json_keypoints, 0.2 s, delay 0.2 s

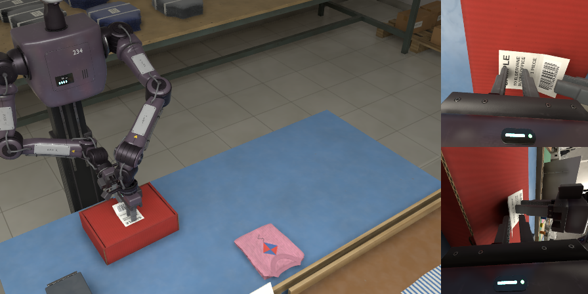R 429 1 112, 90 2 -44, 44 0 90, 15. L 509 3 97, 1 -4 -100, -100 -2 0, 25. Base. Camera 1748 -429 1350, -67 45 -60, 56 83 -1
{"right": {"points": [321.6, -0.7, 164.7, 421.5, 1.3, 96.0, 437.1, 1.4, 127.8]}, "left": {"points": [508.8, 6.8, 217.2, 486.8, 2.2, 97.2, 532.1, 3.0, 97.4]}, "base": [0.0, 0.0, 0.000]}

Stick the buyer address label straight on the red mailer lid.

{"right": {"points": [301.9, -1.1, 173.0, 401.3, 0.7, 103.1, 418.1, 0.9, 137.5]}, "left": {"points": [509.0, 7.2, 213.3, 487.0, 2.2, 93.3, 532.3, 3.0, 93.5]}, "base": [0.0, 0.2, 0.000]}
